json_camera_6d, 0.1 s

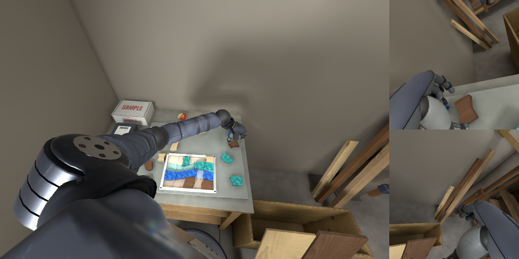R 559 173 243, 0 64 77, 64 -59 49, 96, tips 15 -12 123, 21 106 124, 4 106 125, -13 107 122, -28 104 102. L 226 57 830, 0 64 77, -95 25 -21, 41, tips 15 -8 125, 15 -85 125, 7 -43 74, -10 -40 66, -21 -39 60. Head 40 50. Camera 736, 0 -64 -77
{"right": {"position": [0.559, 0.173, 0.243], "rotation": [-0.766, -0.493, 0.413, 0.643, -0.587, 0.492], "gripper": 0.096, "thumb": [0.015, -0.012, 0.123], "index": [0.021, 0.106, 0.124], "middle": [0.004, 0.106, 0.125], "ring": [-0.013, 0.107, 0.122], "little": [-0.028, 0.104, 0.102]}, "left": {"position": [0.226, 0.057, 0.830], "rotation": [0.326, 0.724, -0.608, -0.945, 0.247, -0.212], "gripper": 0.041, "thumb": [0.015, -0.008, 0.125], "index": [0.015, -0.085, 0.125], "middle": [0.007, -0.043, 0.074], "ring": [-0.010, -0.040, 0.066], "little": [-0.021, -0.039, 0.060]}, "head": [0.699, 0.873]}

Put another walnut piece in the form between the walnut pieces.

{"right": {"position": [0.560, 0.173, 0.244], "rotation": [-0.766, -0.493, 0.413, 0.643, -0.586, 0.492], "gripper": 0.096, "thumb": [0.015, -0.012, 0.123], "index": [0.021, 0.106, 0.124], "middle": [0.004, 0.106, 0.125], "ring": [-0.013, 0.107, 0.122], "little": [-0.028, 0.104, 0.102]}, "left": {"position": [0.226, 0.061, 0.835], "rotation": [0.334, 0.722, -0.606, -0.943, 0.253, -0.218], "gripper": 0.041, "thumb": [0.015, -0.008, 0.125], "index": [0.015, -0.086, 0.125], "middle": [0.007, -0.043, 0.074], "ring": [-0.010, -0.040, 0.065], "little": [-0.021, -0.039, 0.060]}, "head": [0.698, 0.873]}
